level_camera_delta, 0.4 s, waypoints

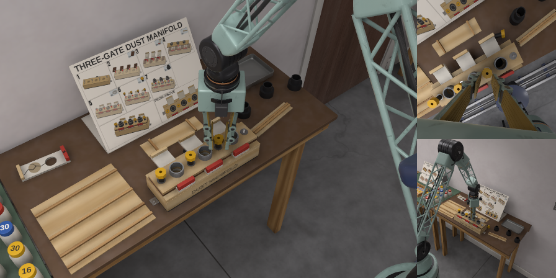R 44 982 813, 0 100 1, 100 0 -1, 33. Camera 1117, 1 77 64, 100 -1 0

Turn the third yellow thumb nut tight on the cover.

R498500534499500500499
